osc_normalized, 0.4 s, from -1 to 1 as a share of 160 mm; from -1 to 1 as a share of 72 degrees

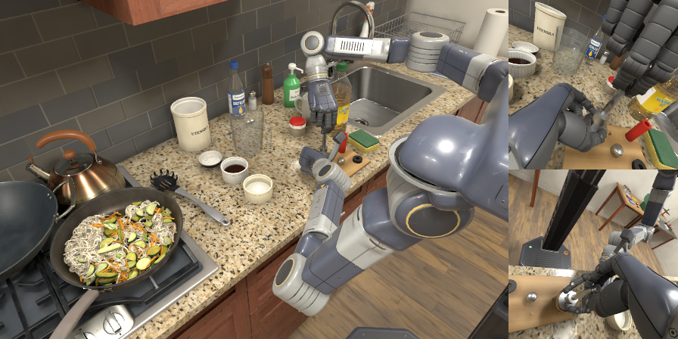R 502 -95 178, 0 -1 -100, -86 51 -1, 8, tips 15 32 125, 24 56 125, 6 55 125, -10 40 66, -21 39 60. L 504 -92 79, 23 -84 -49, -97 -26 -1, 17, tips 18 -24 124, 16 -68 125, 6 -44 65, -10 -42 58, -21 -41 53. Base. Camera -38 622 759, 60 -48 -64, -66 -75 -4

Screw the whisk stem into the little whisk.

[-0.006, -0.004, -0.001, 0.000, -0.003, -0.576, 1.00, 0.002, 0.058, -0.015, 0.000, -0.017, 0.001, 0.000, -0.019, -0.011, 0.000, 0.000, 0.000, -0.001, 0.003, -0.006, 0.000, 0.000, 0.000, 0.000, 0.000, 0.000, 0.68, -0.003, 0.019, 0.006, -0.003, -0.019, 0.002, 0.000, 0.003, 0.022, -0.002, -0.003, 0.017, -0.002, 0.006, 0.015, 0.000, 0.000, 0.000]
